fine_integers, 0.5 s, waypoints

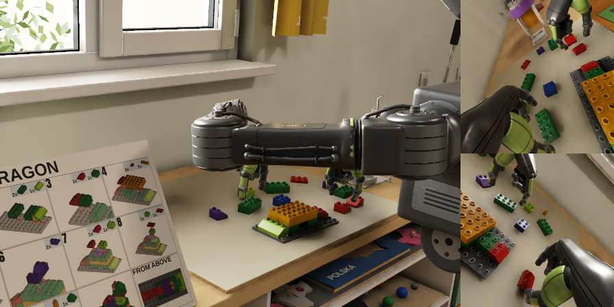R 380 -117 57, 0 0 -100, 100 9 0, 29, tips 15 17 124, 15 77 125, 6 44 75, -10 40 66, -21 39 60. L 518 60 63, 1 1 -100, -25 97 1, 52, tips 16 -1 124, 15 -93 125, 6 -43 75, -10 -40 66, -21 -39 60. Base. Camera -398 1085 558, 67 -69 -28, -70 -71 6
37975,-11664,5703,21225,23149,27,2860,1495,1661,12418,1514,7680,12523,624,4361,7472,-976,3994,6649,-2142,3872,6002,51833,5960,6337,-3914,31076,184,5205,1555,-105,12436,1520,-9272,12525,623,-4349,7455,-1040,-4003,6617,-2087,-3901,5959,0,0,0

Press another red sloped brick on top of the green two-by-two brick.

38007,-11666,5654,21223,23166,-14,2870,1515,1637,12413,1553,7709,12519,624,4345,7512,-967,4095,6579,-2082,3865,5997,52624,5649,5582,-3949,31014,95,5241,1549,-95,12431,1524,-9345,12537,553,-4349,7418,-959,-3999,6625,-2115,-3904,5983,18,-26,-8
